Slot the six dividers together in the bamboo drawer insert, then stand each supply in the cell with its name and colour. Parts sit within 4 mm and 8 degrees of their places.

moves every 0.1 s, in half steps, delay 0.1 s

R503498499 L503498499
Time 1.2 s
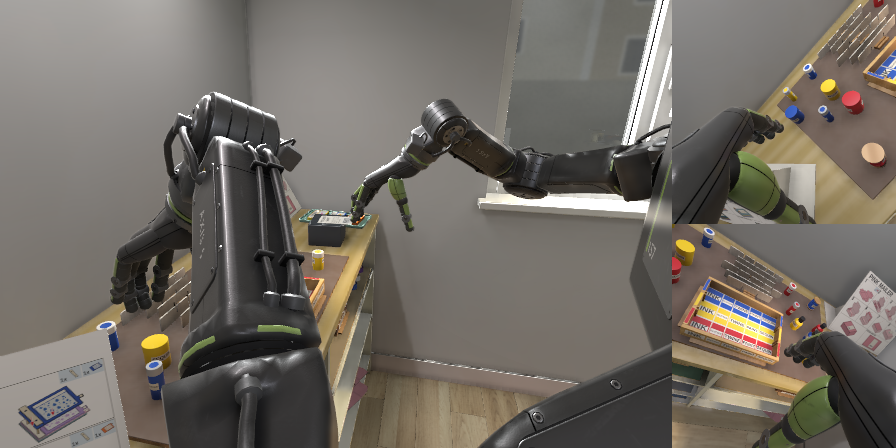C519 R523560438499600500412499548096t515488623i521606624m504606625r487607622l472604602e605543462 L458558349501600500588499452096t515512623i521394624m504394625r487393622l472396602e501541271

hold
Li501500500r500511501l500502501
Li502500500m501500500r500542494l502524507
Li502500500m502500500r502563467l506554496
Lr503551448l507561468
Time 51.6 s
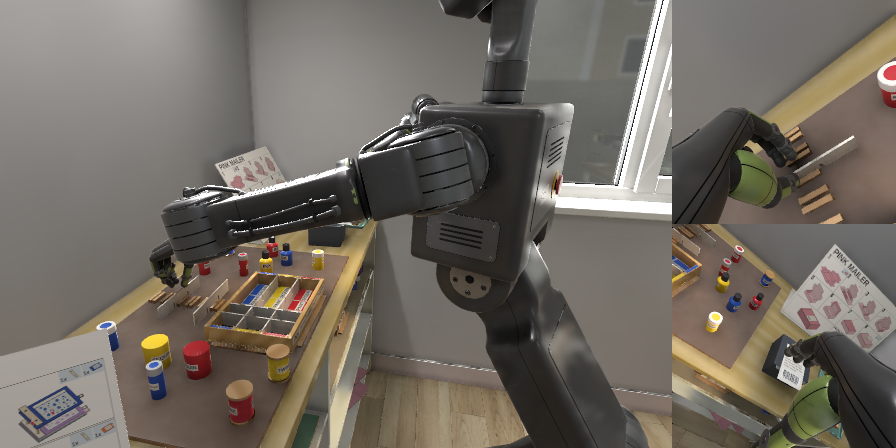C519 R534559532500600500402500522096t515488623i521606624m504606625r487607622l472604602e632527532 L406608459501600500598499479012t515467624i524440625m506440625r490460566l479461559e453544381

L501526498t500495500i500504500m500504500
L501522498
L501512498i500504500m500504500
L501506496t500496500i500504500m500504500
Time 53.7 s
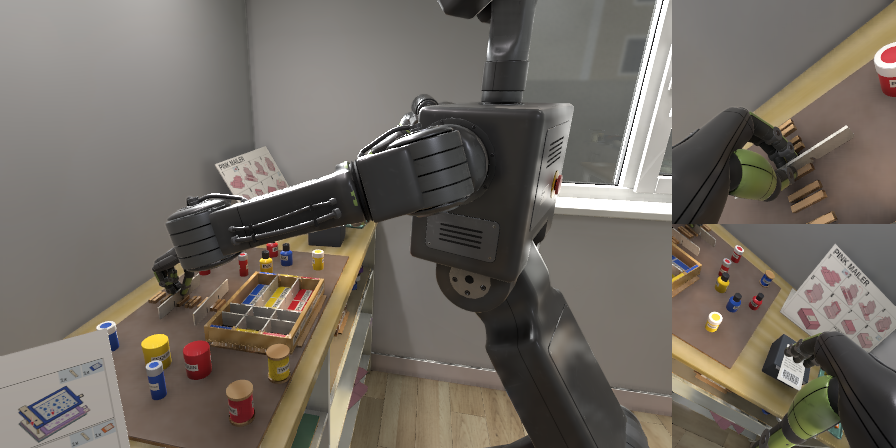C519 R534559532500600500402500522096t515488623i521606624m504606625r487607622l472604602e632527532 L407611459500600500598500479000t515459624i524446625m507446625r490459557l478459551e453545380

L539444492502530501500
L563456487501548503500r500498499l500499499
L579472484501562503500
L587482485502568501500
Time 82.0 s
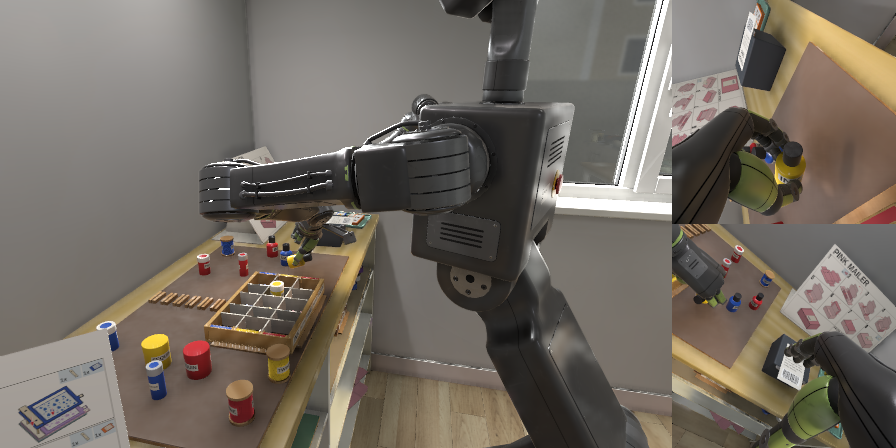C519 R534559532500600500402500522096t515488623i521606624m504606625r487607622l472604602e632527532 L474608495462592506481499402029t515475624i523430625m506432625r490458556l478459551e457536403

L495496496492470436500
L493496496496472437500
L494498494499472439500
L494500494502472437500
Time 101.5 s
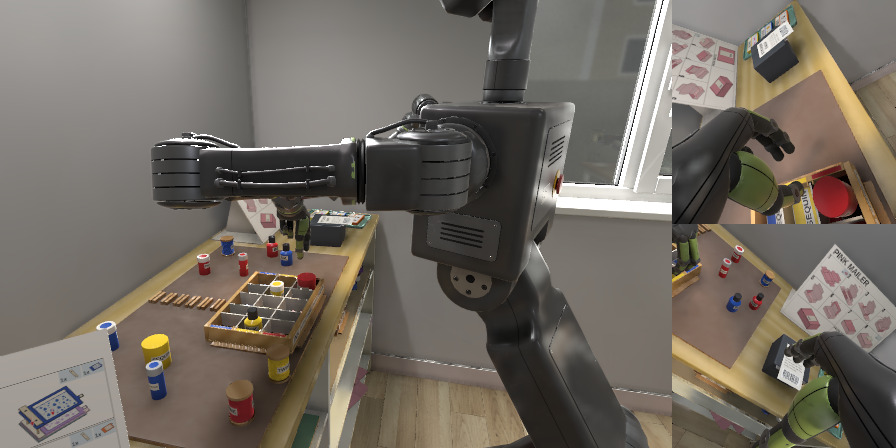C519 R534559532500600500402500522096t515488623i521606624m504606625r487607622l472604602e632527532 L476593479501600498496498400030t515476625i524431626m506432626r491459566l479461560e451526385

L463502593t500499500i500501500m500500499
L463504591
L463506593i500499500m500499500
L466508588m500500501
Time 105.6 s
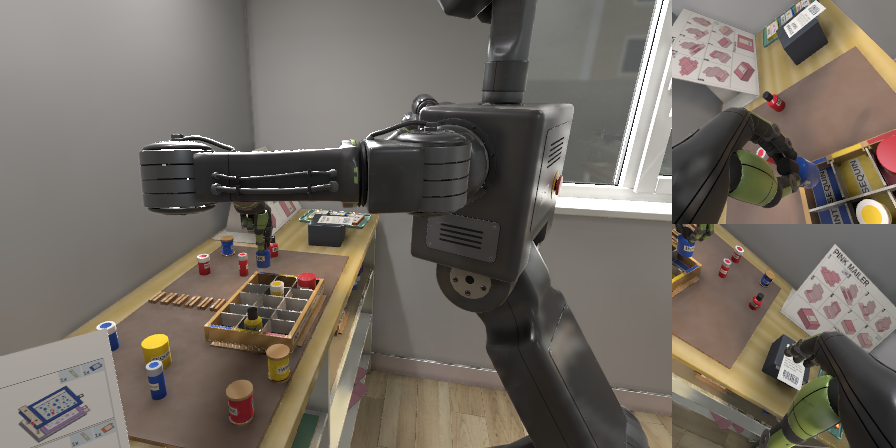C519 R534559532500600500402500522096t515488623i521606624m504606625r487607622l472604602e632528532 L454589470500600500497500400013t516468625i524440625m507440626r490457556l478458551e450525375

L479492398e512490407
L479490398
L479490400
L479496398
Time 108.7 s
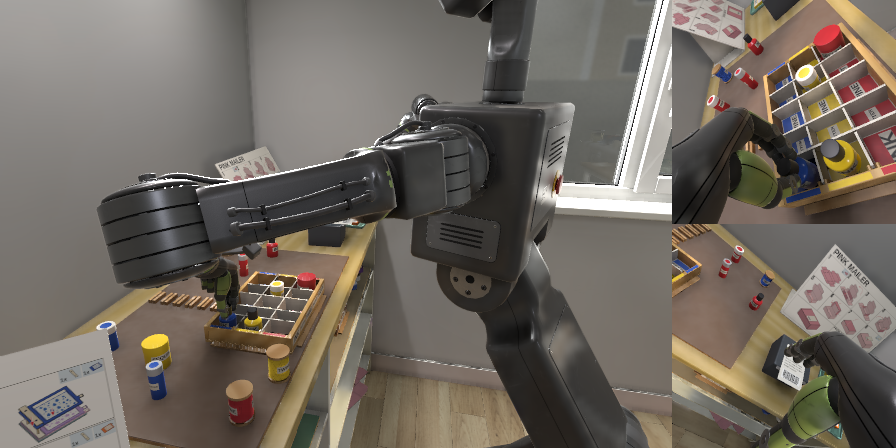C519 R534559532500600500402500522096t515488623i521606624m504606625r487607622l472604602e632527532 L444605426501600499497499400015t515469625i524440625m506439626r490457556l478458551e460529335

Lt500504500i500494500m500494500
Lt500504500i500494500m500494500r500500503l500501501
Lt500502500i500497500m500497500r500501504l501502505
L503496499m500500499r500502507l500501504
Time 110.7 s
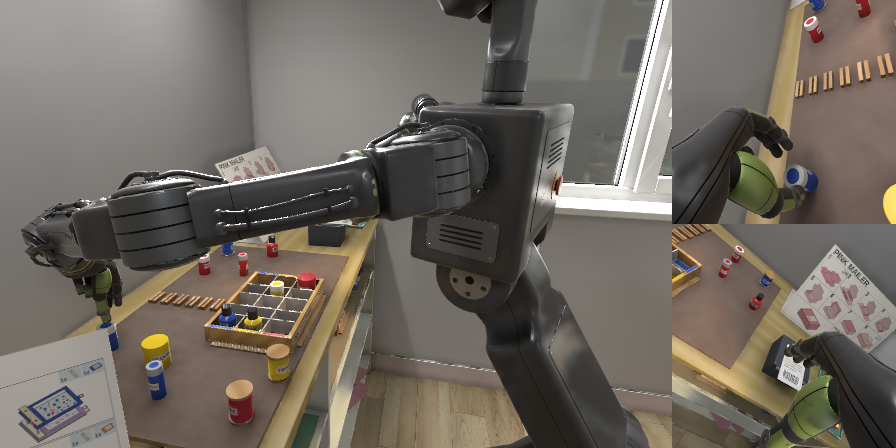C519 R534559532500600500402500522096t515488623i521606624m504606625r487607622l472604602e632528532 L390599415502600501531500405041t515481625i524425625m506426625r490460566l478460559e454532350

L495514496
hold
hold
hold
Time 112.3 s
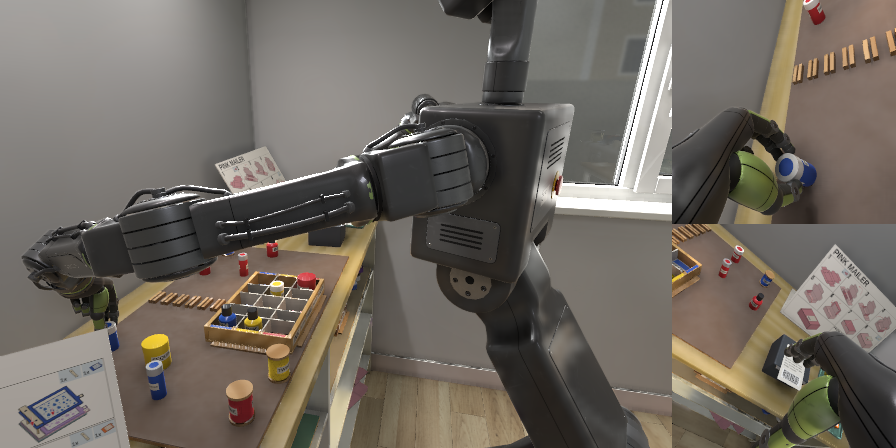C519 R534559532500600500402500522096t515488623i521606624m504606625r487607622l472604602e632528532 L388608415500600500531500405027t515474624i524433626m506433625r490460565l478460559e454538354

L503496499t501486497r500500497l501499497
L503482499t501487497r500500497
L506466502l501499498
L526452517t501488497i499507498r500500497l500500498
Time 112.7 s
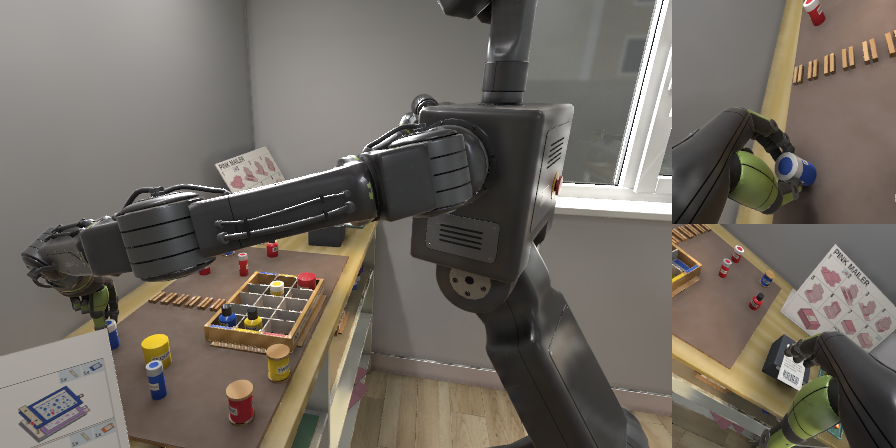C519 R534559532500600500402500522096t515488623i521606624m504606625r487607622l472604602e632528532 L388606415500600500531500405026t515473624i524432625m506432625r490460562l479460556e454537354

L548448533e503460472
L569458546r500499497l500500498e505462472
L584470558e505468478
L593482563i499506499r500499497l500499498e501476492
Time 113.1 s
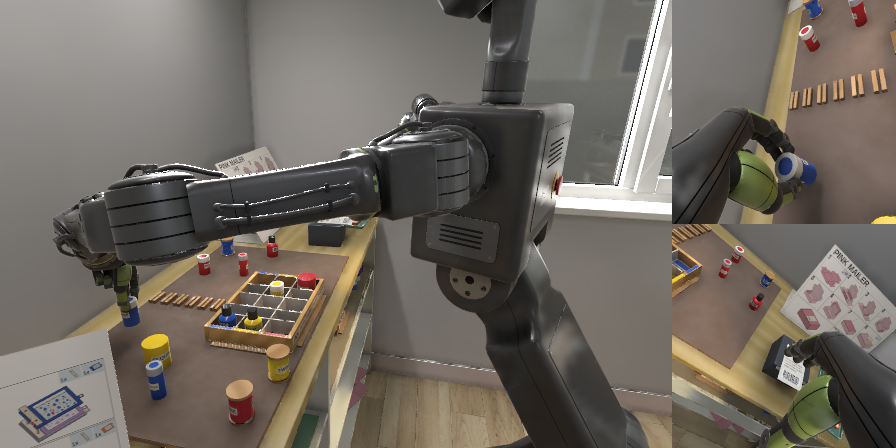C519 R534559532500600500402500522096t515488623i521606624m504606625r487607622l472604602e632528532 L402597424500600500531500405025t515473624i523432625m506433625r490459558l478459553e455528347

L592484565e497476503
L593488563e494482511
Re502500501 L593488563r500499499l500499499
L593486563
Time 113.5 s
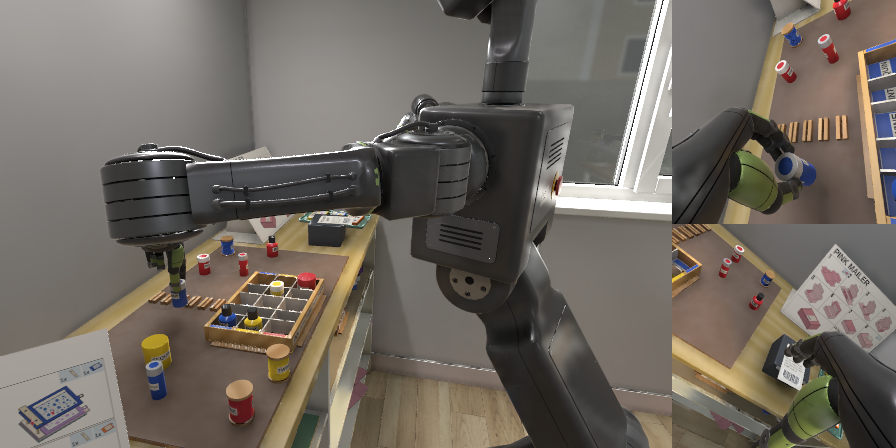C519 R534560532500600500402500522096t515488623i521606624m504606625r487607622l472604602e632528532 L419595436500600499531499405026t515473624i523432625m506433625r490459557l478458552e455525347

L591486562
L592492560
L589490561
L583496555
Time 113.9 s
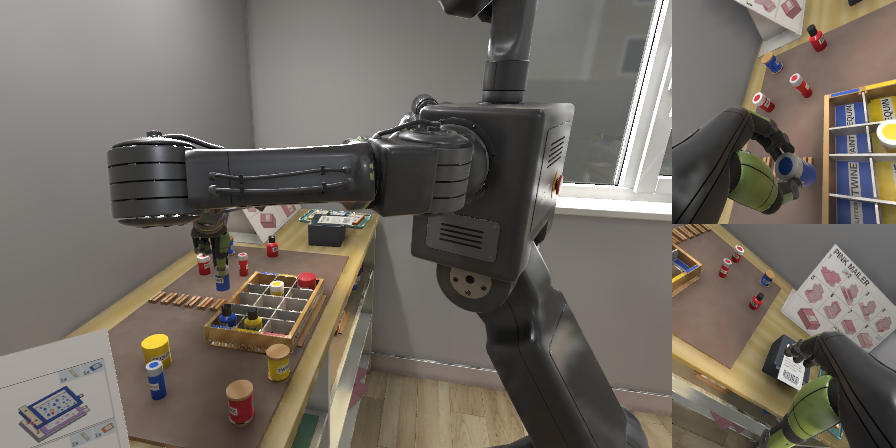C519 R534559532500600500402500522096t515488623i521606624m504606625r487607622l472604602e632527532 L441593452501600499531499405026t515473624i523432625m506433625r490458556l478458551e452522356

L571504547
L544518527
L520524511
L506516500
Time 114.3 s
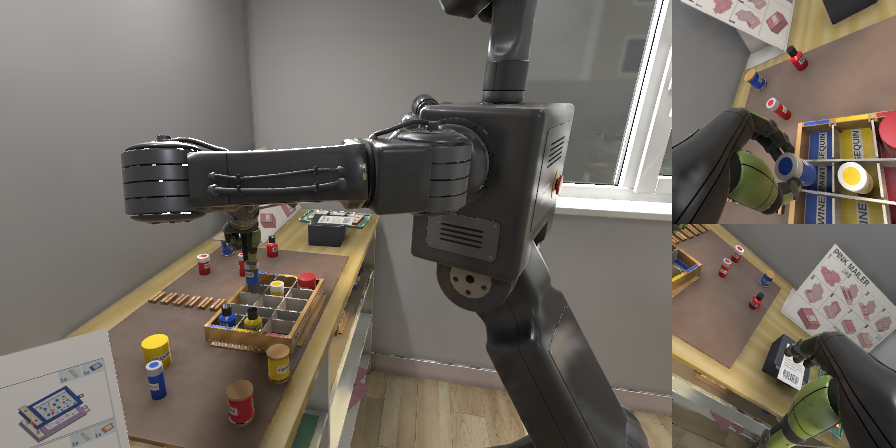C519 R534559532500600500402500522096t515488623i521606624m504606625r487607622l472604602e632527532 L451596459501600499531499405026t515473624i523432625m506433625r490458556l478458551e451525363

hold
hold
L501498498
hold
L501504498
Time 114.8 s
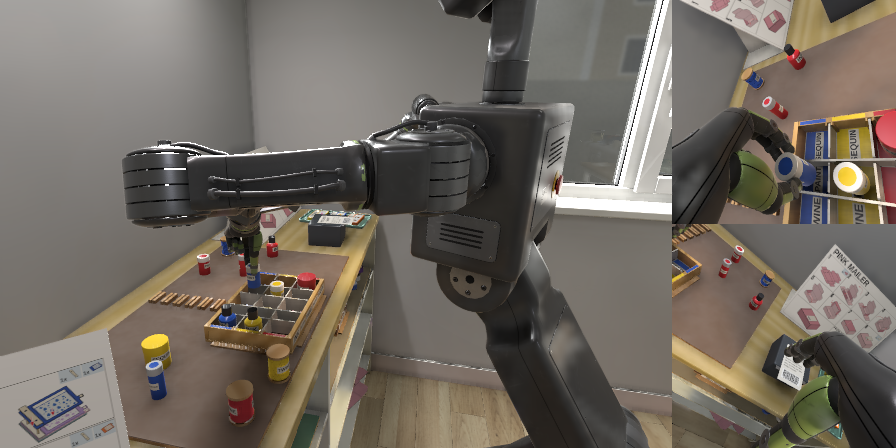C519 R534559532500600500402500522096t515488623i521606624m504606625r487607622l472604602e632527532 L451597459501600499531499405026t515473624i523432625m506433625r490458556l478458551e451526363

L499512496
L499522496e499504508
L501530496e499508508
L501530498t500489497r500499500e500516506
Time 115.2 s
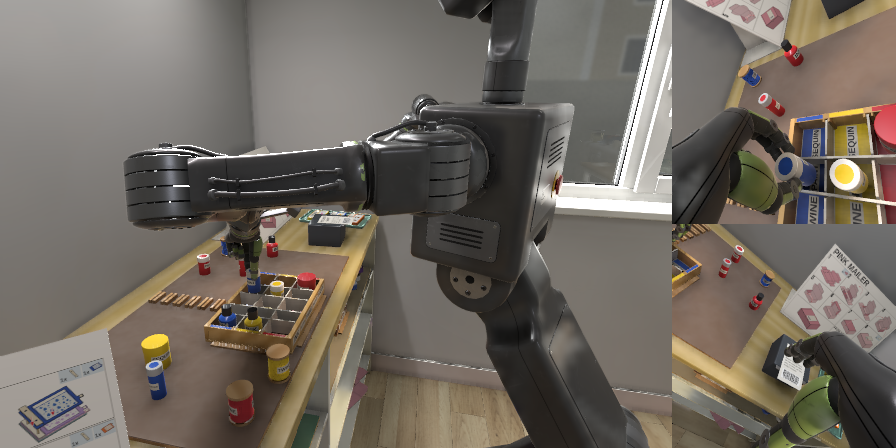C519 R534559532500600500402500522096t515488623i521606624m504606625r487607622l472604602e632528532 L451602458501600499531499405026t515473624i523432625m506433625r490458556l478458551e451527364

L501528498
L501518498
L501510498t500491499i500505499m500505499
L501504498t500497500i500502500m500502500
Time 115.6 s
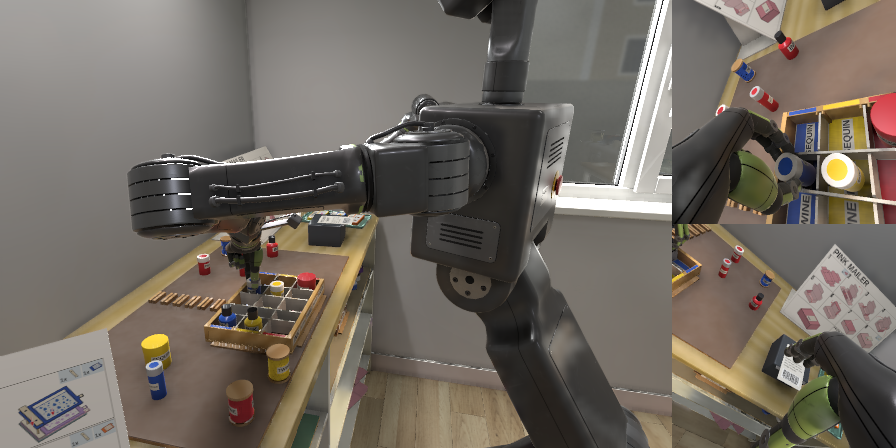C519 R534559532500600500402500522096t515488623i521606624m504606625r487607622l472604602e632527532 L451607458501600499531499405026t515473624i523432625m506433625r490457556l478458551e451530365

L501502498t500501500i500499500m500499500
Lt500503500i500496500m500496500
L501500496i500496500m500496500
Lt500502500m500497500
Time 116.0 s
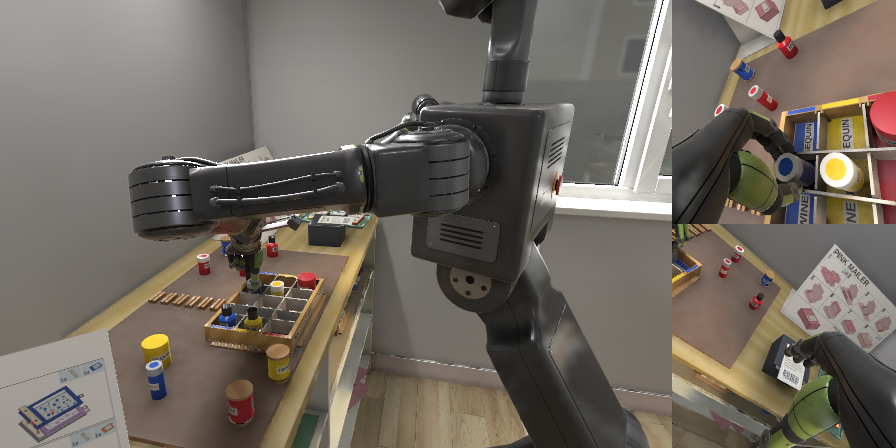C519 R534559532500600500402500522096t515488623i521606624m504606625r487607622l472604602e632527532 L451607458501600499531499405032t515476625i524429625m506429625r490457556l478458551e451530365

Lt500502500r500502502l500501502
Lr500501503
Lt500502500r500502507l501502505
L501490498l501501503
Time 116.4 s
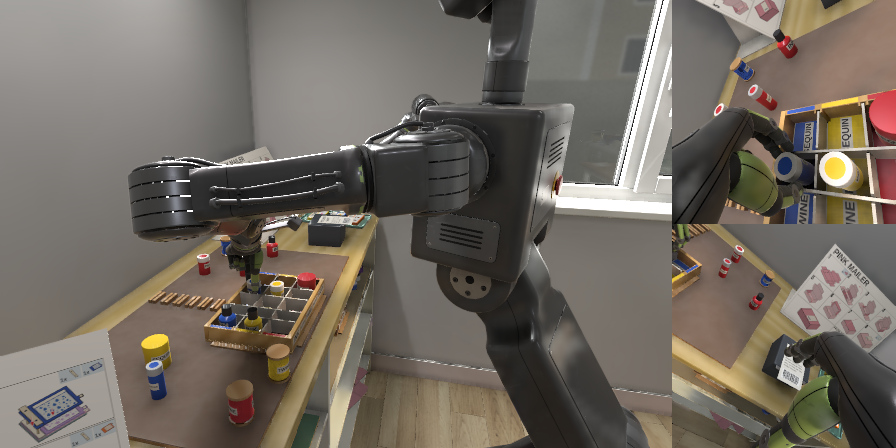C519 R534559532500600500402500522096t515488623i521606624m504606625r487607622l472604602e632527532 L451607458501600499531499405035t515478625i524428626m506428625r490459560l478459554e451530365

L501476498r500500504l501502505
L499458496t500499500i500501500m501501500r500501503
L498442487r500500502
L491442465498498499500r500500502l500500502
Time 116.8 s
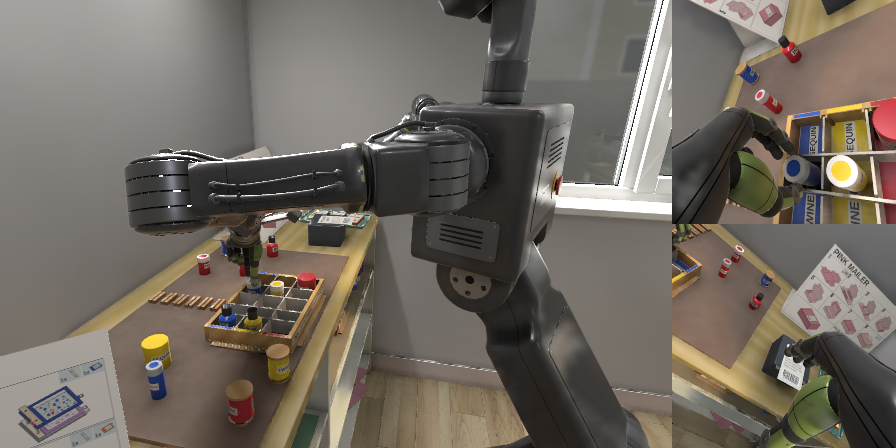C519 R534559532500600500402500522096t515488623i521606624m504606625r487607622l472604602e632527532 L451599457501600499531499405034t515478624i524429626m506429625r490460565l479461558e451526362

L479456436498496499500
L472474415500494500500e519482418
L468490401500494500500e528488410
Re499496502 L467498398500494500500e537494409
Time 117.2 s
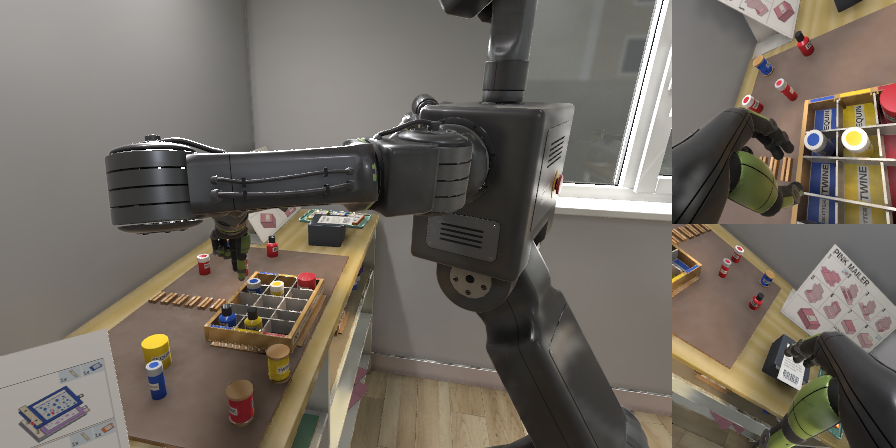C519 R534559532500600500402500522096t515488623i521606624m504606625r487607622l472604602e632527532 L445593441501600499535499406033t515477624i524429626m507429625r490459566l479461560e455522346

L465502396500494500500e544502411
L467502398500494500500e545506416
L468500399498494499500e547504423
L467502398498492499500e553506429
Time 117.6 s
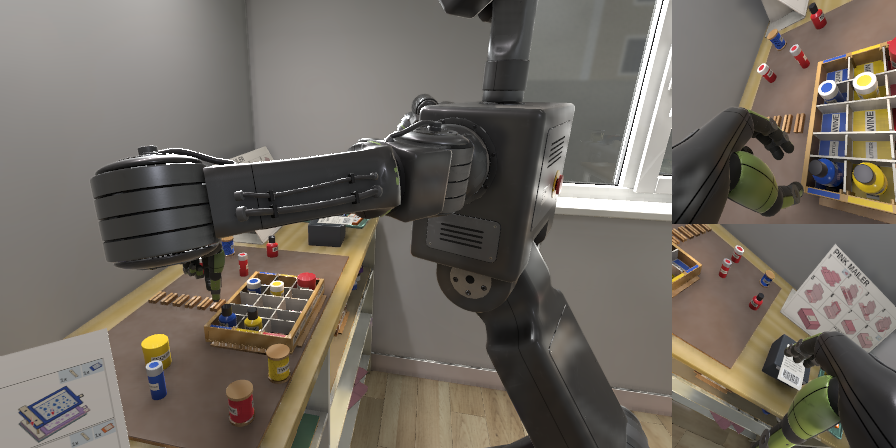C519 R534559532500600500402500522096t515488623i521606624m504606625r487607622l472604602e632527532 L438594419501600499539499408033t515477624i524429626m507429625r490459566l479461560e465523327

L465502398500492500500e553506436
L467500398500494500500
L467500398498494499500
L469504403498494499500
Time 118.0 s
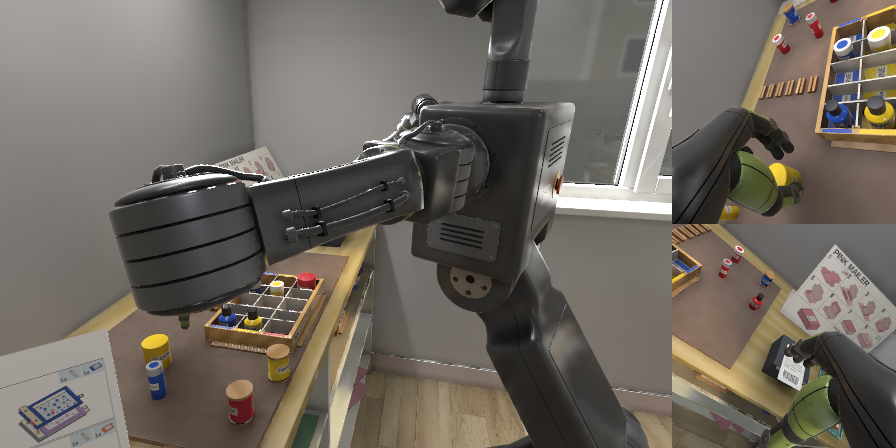C519 R534559532500600500402500522096t515488623i521606624m504606625r487607622l472604602e632527532 L431594397501600500544499410033t515477624i524429626m507429625r490459566l479461560e477524314

L472508413500494500500
L479514436
L488522466
L496522486
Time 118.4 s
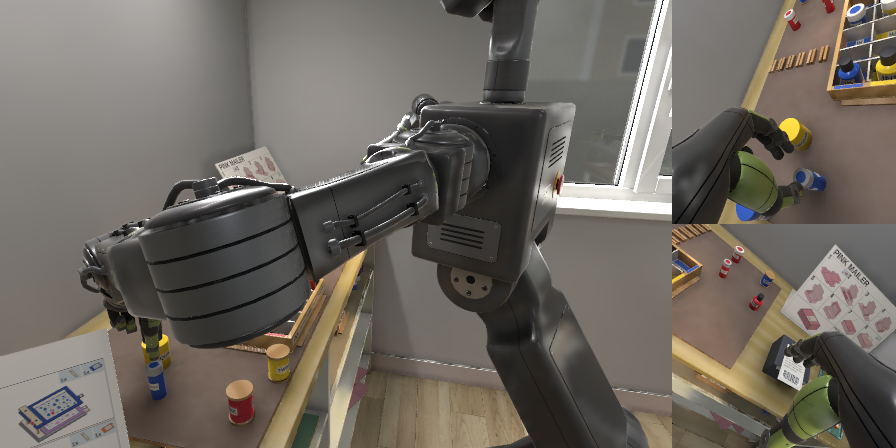C519 R534559532500600500402500522096t515488623i521606624m504606625r487607622l472604602e632527532 L426598383502600500547499412033t515477624i524429626m507429625r490459566l479461560e483524310

L501510498
hold
hold
hold
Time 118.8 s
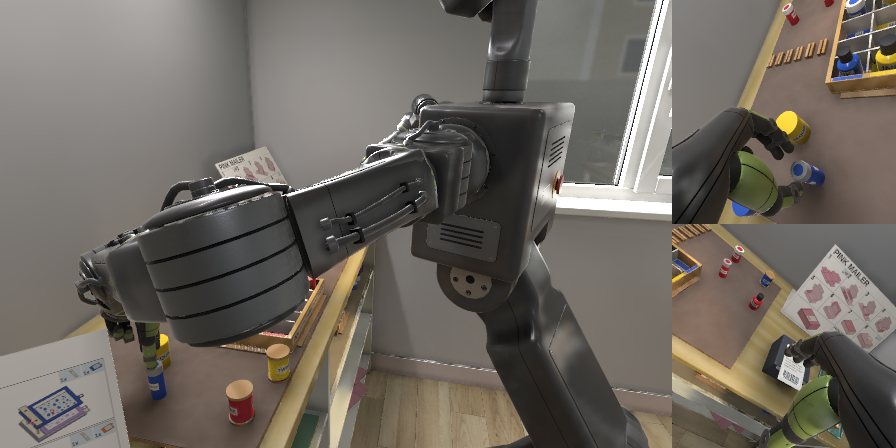C519 R534559532500600500402500522096t515488623i521606624m504606625r487607622l472604602e632527532 L426599383501600500547499412033t515477624i524429626m507429625r490459566l479461560e483525310

hold
hold
L502498501
hold
L502498501
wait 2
L502506501500498500500
L504516501
L504526501
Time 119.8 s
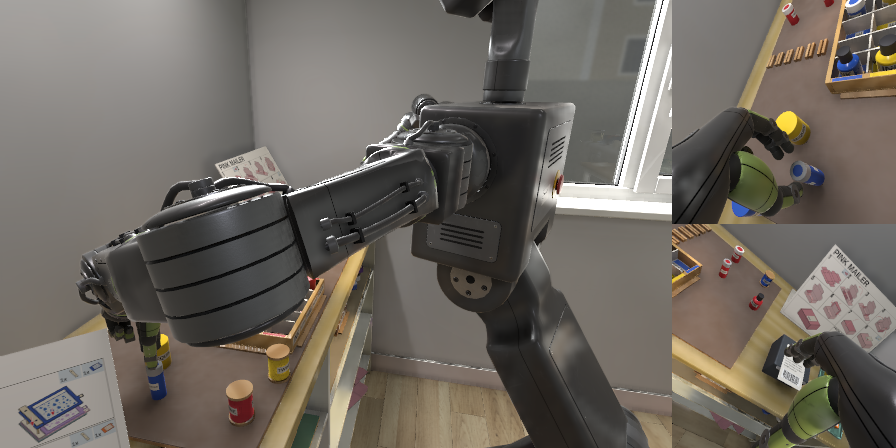C519 R534559532500600500402500522096t515488623i521606624m504606625r487607622l472604602e632527532 L426600383502600500548499412033t515477624i524429626m507429625r490459566l479461560e482525310

L502530501502500501500t500495500i500506500m500505500
L501524498
L503514499t500495500i500506500m500505500
L502508501t500495500i500506500m500505500
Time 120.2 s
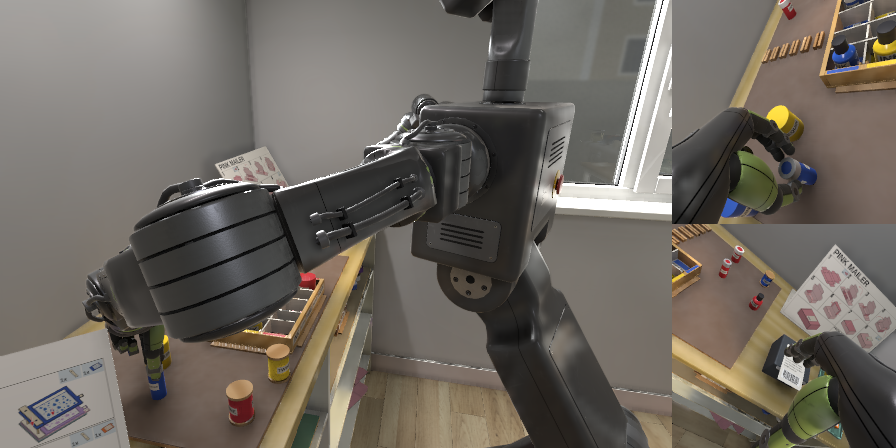C519 R534559532500600500402500522096t515488623i521606624m504606625r487607622l472604602e632527532 L426606383502600500548500412026t515474625i524434626m507433625r490459566l479461560e481525311

L502504501t500495500i500506500m500505500
Lt500501500i500506500m500502500
Lt501496499i500502499
Lt501490497i499503498m499503498r500500498l500500498
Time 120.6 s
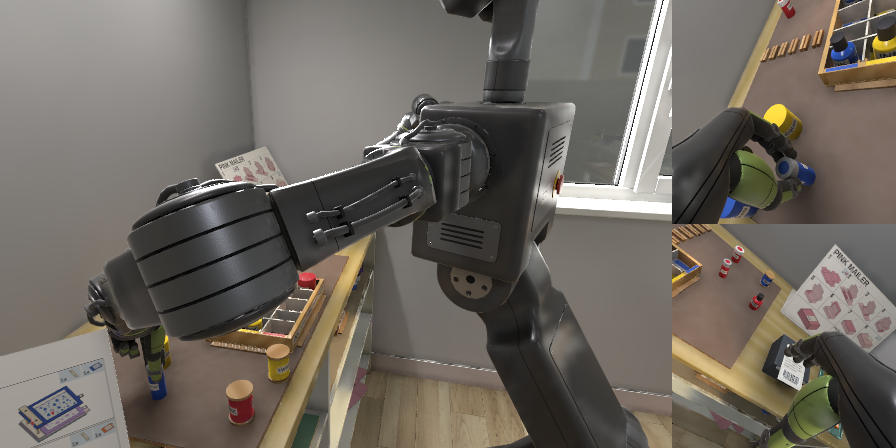C519 R534559532500600500402500522096t515488623i521606624m504606625r487607622l472604602e632527532 L426607384501600501548500412020t515473625i524439626m507437626r490459566l479461560e480525312

Lt502485496i499504498m499505498r500500497l501500497
Lt501490498i499504499m500504499
Lm500504499r500500497l501499497
L500492500r500500497
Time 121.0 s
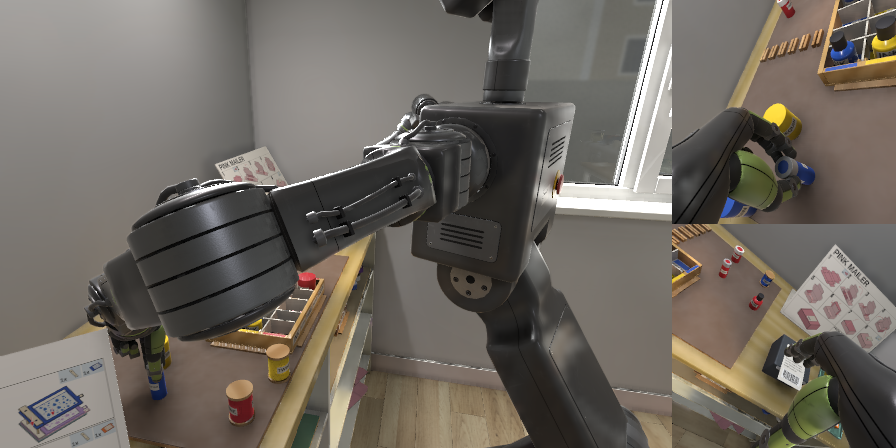C519 R534559532500600500402500522096t515488623i521606624m504606625r487607622l472604602e632527532 L426607383501600500548500412018t515470624i524438626m506436625r490459563l479461557e480525312

L500478500t501490497i499506498m500505498l500500498
L501456504r499500497l500500498
L505434510l500500498
L515428530i499505498r500499497l500499498
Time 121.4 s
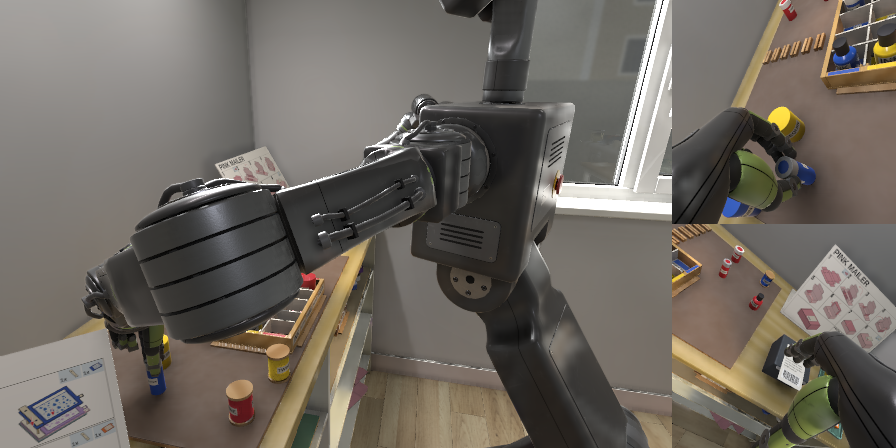C519 R534559532500600500402500522096t515488623i521606624m504606625r487607622l472604602e632527532 L426601384501600500548500412018t515471624i524439625m507437625r490459560l479460554e483524310

L525438559
L532454580
L537468592i499505499r500499498l500499498
L537478599
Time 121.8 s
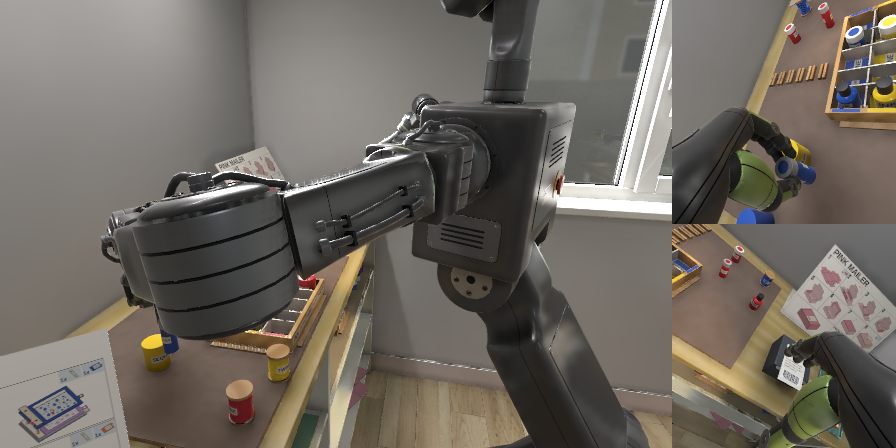C519 R534559532500600500402500522096t515488623i521606624m504606625r487607622l472604602e632527532 L431590395501600500547500412018t515471624i524439625m507437625r490459558l479459553e480524312

Re499500502 L537482599e444488555
L541484598
L539482597
L539492593
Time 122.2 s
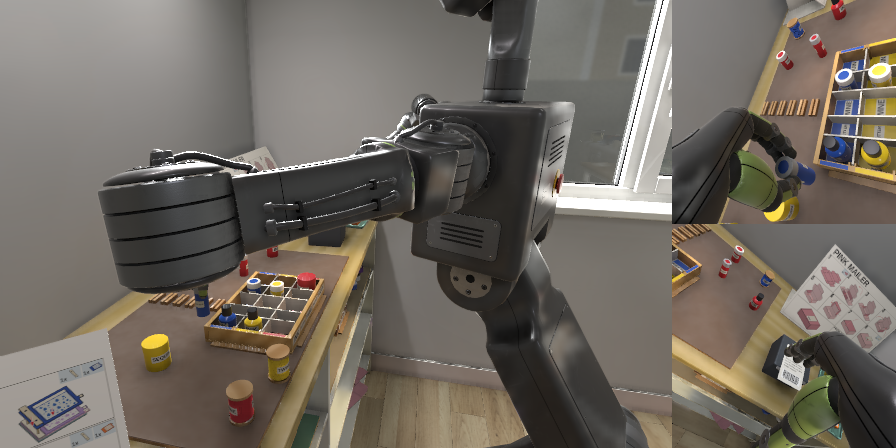C519 R534559532500600500402500522096t515488623i521606624m504606625r487607622l472604602e632527532 L440585419501600500547499412018t515470624i524438626m507437625r490458556l478458551e465522327

L535498585e453488577
L527514564t501489497i499506498r499499500e465494562
L517536537
L510548514
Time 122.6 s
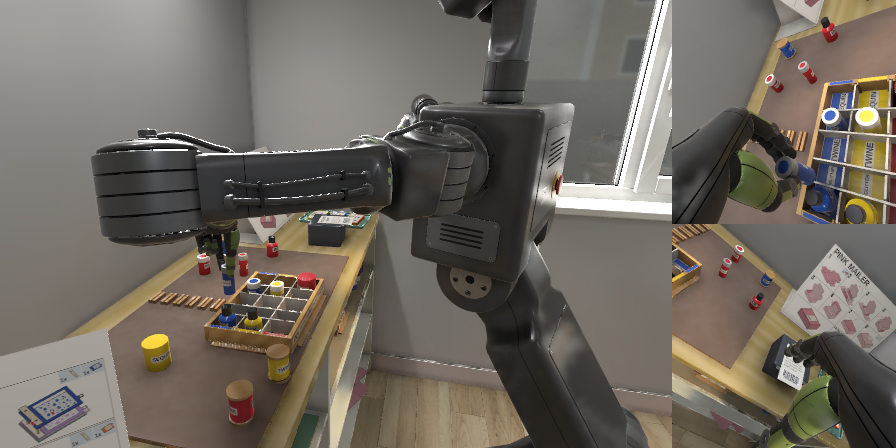C519 R534559532500600500402500522096t515488623i521606624m504606625r487607622l472604602e632527532 L446587435501600499547499412018t515470624i524439625m507437625r490458556l478458551e457521340

L504544501
L501528498
hold
hold
